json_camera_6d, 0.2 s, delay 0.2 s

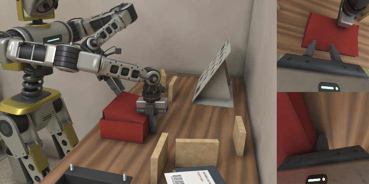R 60 140 1077, 8 94 32, 96 1 -28, 0. L -76 -9 1139, 55 83 13, -27 33 -91, 45. Base. Camera 515, 0 -94 -34
{"right": {"position": [0.060, 0.140, 1.077], "rotation": [0.271, -0.333, 0.903, 0.959, 0.011, -0.284], "gripper": 0.000}, "left": {"position": [-0.076, -0.009, 1.139], "rotation": [0.792, -0.460, -0.403, -0.271, 0.327, -0.905], "gripper": 0.045}, "base": [0.000, 0.000, 0.000]}

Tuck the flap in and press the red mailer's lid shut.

{"right": {"position": [0.056, 0.102, 1.047], "rotation": [0.271, -0.332, 0.903, 0.941, -0.105, -0.321], "gripper": 0.000}, "left": {"position": [-0.070, 0.019, 1.149], "rotation": [0.790, -0.462, -0.403, -0.270, 0.327, -0.905], "gripper": 0.045}, "base": [0.000, 0.000, 0.000]}
